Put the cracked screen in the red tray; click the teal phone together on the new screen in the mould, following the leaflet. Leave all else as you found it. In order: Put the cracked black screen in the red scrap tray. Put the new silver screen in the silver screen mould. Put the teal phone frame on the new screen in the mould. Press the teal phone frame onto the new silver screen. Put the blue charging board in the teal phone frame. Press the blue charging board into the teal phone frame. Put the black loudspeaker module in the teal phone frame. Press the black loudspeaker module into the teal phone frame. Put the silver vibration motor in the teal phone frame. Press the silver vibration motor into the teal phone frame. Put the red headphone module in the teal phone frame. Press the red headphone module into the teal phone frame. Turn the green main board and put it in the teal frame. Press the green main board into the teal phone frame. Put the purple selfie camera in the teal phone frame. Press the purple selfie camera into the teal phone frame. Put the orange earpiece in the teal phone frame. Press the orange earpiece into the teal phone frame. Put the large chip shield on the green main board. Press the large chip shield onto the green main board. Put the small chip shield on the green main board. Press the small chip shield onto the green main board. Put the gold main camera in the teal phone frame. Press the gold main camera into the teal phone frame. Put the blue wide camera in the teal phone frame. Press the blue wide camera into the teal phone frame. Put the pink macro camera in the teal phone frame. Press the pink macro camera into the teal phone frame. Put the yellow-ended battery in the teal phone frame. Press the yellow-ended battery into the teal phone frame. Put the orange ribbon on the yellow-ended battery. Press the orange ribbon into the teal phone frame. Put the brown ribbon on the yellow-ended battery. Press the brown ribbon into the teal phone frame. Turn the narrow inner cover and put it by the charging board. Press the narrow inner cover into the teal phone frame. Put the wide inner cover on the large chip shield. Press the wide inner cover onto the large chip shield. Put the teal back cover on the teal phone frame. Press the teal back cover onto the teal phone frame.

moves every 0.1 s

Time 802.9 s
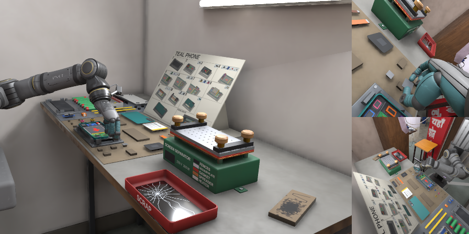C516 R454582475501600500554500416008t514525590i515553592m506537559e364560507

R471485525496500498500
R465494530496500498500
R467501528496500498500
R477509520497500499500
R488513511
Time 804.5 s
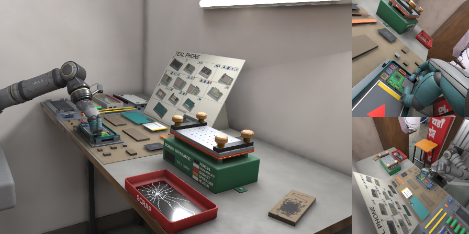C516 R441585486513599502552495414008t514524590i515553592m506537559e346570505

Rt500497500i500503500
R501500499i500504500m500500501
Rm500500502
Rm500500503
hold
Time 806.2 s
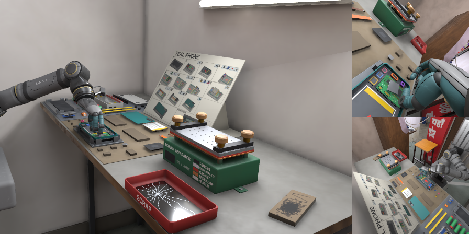C516 R442583481509599488554485417013t514522590i515558592m506537562e349570505

R501490504501495502500
R503489508502489502500
R504493511503485503500e495489500
R505498512504483503500e495491500
R505501512504483503500
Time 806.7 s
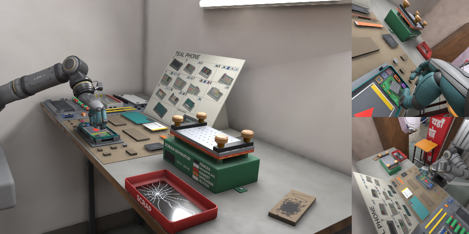C516 R443580485507599491566489426013t514522590i515558592m506537562e348566505

R504506509504486503500
R503508506503490502500
R502508502
hold
hold
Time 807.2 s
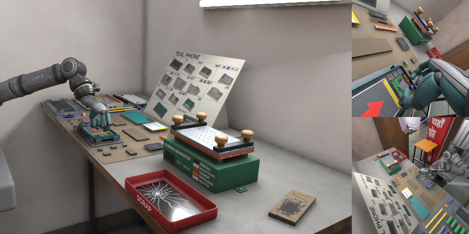C516 R444582488505600496576494435013t514522590i515558592m506537562e346564505

hold
R501503499
R502507499500499500500
R502509499
R502509499500498499500
R501506499
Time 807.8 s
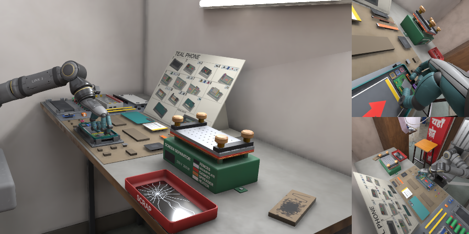C516 R444585488505600496576493436013t514522590i515558592m506537562e346565505

hold
hold
Rt500502501i500497500
Rt500505501i500495500
Ri500495500
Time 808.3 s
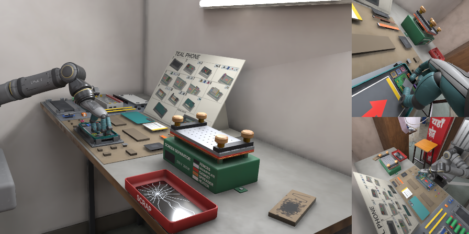C516 R444586488506600496577493437009t514524591i515554592m506537562e345565505

Ri500495500
Rt500499500i500499500
Rt500500499i500497499m500500499
Rt501502498i501496498m500500497
hold
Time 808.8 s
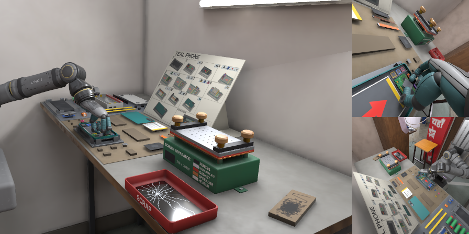C516 R444586488506600496577493437007t514525590i515551591m506537560e345565505

Rt501504499i501496499m500500497
Ri500497499m500500497
hold
Rt500502500i500498500m500500497
Ri500498500
Rt500501501i500500502m500500506
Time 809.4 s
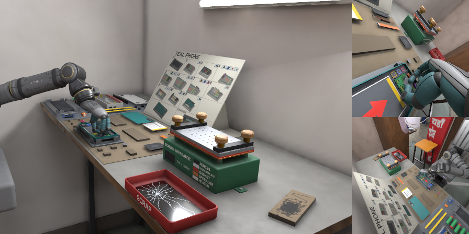C516 R444586488506600496577493437000t515529590i516547590m506537556e345565505

R501499500t500504501i500497502
R501492499
R500485499500502501500t500499500i501496500
R498481497499508500500t500501499i500500499
R496484496499515500500t500504498i500498498m500500497
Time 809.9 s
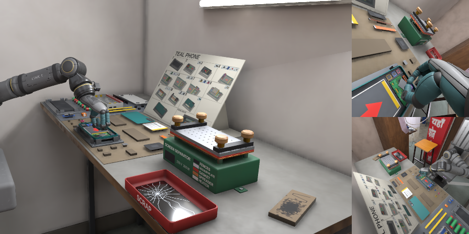C516 R444581487505600495574493433000t515530590i516544591m506537562e346563505

R494492496499520499500i500499499
R496497496499516499500t500503499e508509501
R498500498m500500497
Rt500501500
hold
